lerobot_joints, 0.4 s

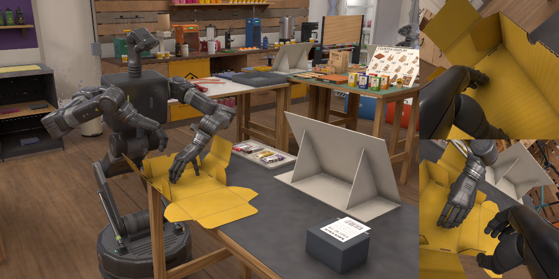R joints 93 40 -61 76 101 -76 -37, 605 -170 175, 12 7 -99, 33 94 10, 36, tips 15 21 124, 21 71 126, 4 72 125, -12 74 122, -28 74 109. L joints 80 16 -66 70 93 -71 -46, 560 -25 15, 2 -3 -100, 3 100 -3, 96, tips 15 11 123, 21 -104 125, 4 -105 125, -12 -105 122, -28 -102 104. Torso joints 186. Base. Camera 1794 -678 643, -80 50 -32, 53 84 -2
{"right_j1.pos": 93.3, "right_j2.pos": 40.0, "right_j3.pos": -60.8, "right_j4.pos": 76.4, "right_j5.pos": 100.6, "right_j6.pos": -75.9, "right_j7.pos": -37.3, "right_grip.pos": 38, "right_thumb_x.pos": 15.1, "right_thumb_y.pos": 20.7, "right_thumb_z.pos": 124.4, "right_index_x.pos": 20.6, "right_index_y.pos": 71.5, "right_index_z.pos": 125.5, "right_middle_x.pos": 3.8, "right_middle_y.pos": 72.3, "right_middle_z.pos": 125.2, "right_ring_x.pos": -12.3, "right_ring_y.pos": 73.8, "right_ring_z.pos": 122.0, "right_little_x.pos": -27.7, "right_little_y.pos": 73.9, "right_little_z.pos": 109.3, "left_j1.pos": 80.3, "left_j2.pos": 15.8, "left_j3.pos": -66.5, "left_j4.pos": 69.5, "left_j5.pos": 93.0, "left_j6.pos": -71.2, "left_j7.pos": -46.1, "left_grip.pos": 100, "left_thumb_x.pos": 15.2, "left_thumb_y.pos": 10.8, "left_thumb_z.pos": 122.9, "left_index_x.pos": 20.9, "left_index_y.pos": -104.0, "left_index_z.pos": 124.8, "left_middle_x.pos": 4.1, "left_middle_y.pos": -104.6, "left_middle_z.pos": 125.2, "left_ring_x.pos": -12.3, "left_ring_y.pos": -104.8, "left_ring_z.pos": 121.9, "left_little_x.pos": -28.0, "left_little_y.pos": -101.9, "left_little_z.pos": 103.7, "t1.pos": 186.5, "forward.pos": 0.0, "left.pos": 0.0, "turn_left.pos": 0.0}

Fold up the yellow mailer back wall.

{"right_j1.pos": 95.7, "right_j2.pos": 33.6, "right_j3.pos": -61.4, "right_j4.pos": 64.9, "right_j5.pos": 101.5, "right_j6.pos": -81.3, "right_j7.pos": -49.2, "right_grip.pos": 35, "right_thumb_x.pos": 15.1, "right_thumb_y.pos": 22.2, "right_thumb_z.pos": 124.4, "right_index_x.pos": 20.7, "right_index_y.pos": 71.1, "right_index_z.pos": 125.5, "right_middle_x.pos": 3.8, "right_middle_y.pos": 71.6, "right_middle_z.pos": 125.2, "right_ring_x.pos": -12.4, "right_ring_y.pos": 72.5, "right_ring_z.pos": 122.0, "right_little_x.pos": -27.6, "right_little_y.pos": 74.6, "right_little_z.pos": 109.3, "left_j1.pos": 79.6, "left_j2.pos": 15.2, "left_j3.pos": -67.7, "left_j4.pos": 68.2, "left_j5.pos": 92.3, "left_j6.pos": -71.4, "left_j7.pos": -46.5, "left_grip.pos": 89, "left_thumb_x.pos": 15.4, "left_thumb_y.pos": 5.8, "left_thumb_z.pos": 123.9, "left_index_x.pos": 21.0, "left_index_y.pos": -104.0, "left_index_z.pos": 124.8, "left_middle_x.pos": 3.2, "left_middle_y.pos": -102.3, "left_middle_z.pos": 126.9, "left_ring_x.pos": -12.4, "left_ring_y.pos": -104.9, "left_ring_z.pos": 121.8, "left_little_x.pos": -27.8, "left_little_y.pos": -103.6, "left_little_z.pos": 102.5, "t1.pos": 185.4, "forward.pos": 0.0, "left.pos": 0.0, "turn_left.pos": 0.0}
